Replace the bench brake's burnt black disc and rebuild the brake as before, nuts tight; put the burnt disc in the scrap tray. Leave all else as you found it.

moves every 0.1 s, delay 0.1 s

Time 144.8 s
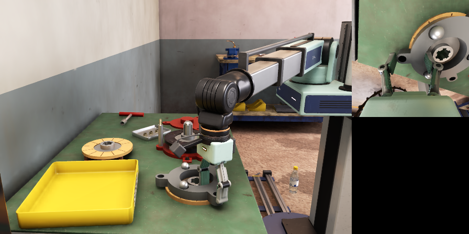C516 R520592410499600501456499590063e536534430

hold
R501496501
R501500501500500500510
R501500501500500500509
hold
hold
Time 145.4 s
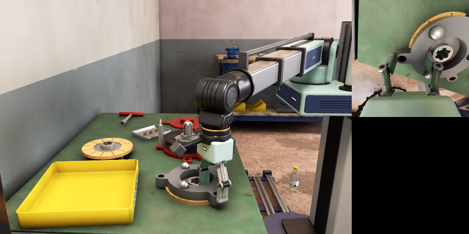C516 R520592411500600501456499590068e536534430

R500500500
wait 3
R500495500
R500488500
R500477500
R500467501
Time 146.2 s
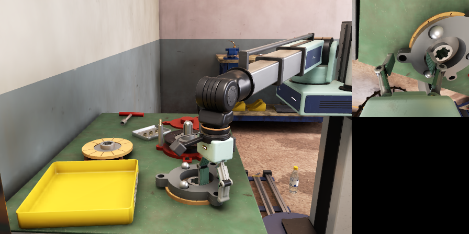C516 R520590410499600501456499590072e536532430

R499455506
R498447514
R496447529
R494453544499500499500
R493466557
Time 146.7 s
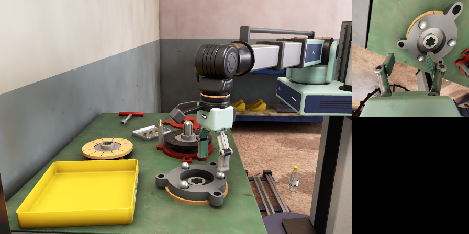C516 R520570416499600501456499590072e535513438

R492476564499500500490
R492486568500500500500
R491493569
R491497570
R491499569
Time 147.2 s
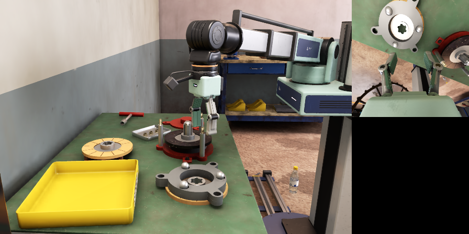C516 R516561441500600499456501590062e534507459

R491499570
R491500570
R491500570
R492501569
R492507565
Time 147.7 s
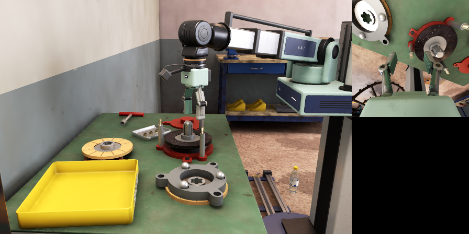C516 R512561474500600499456501590062e532507492

R493513557
R495520539
R497522520
R499516506
hold
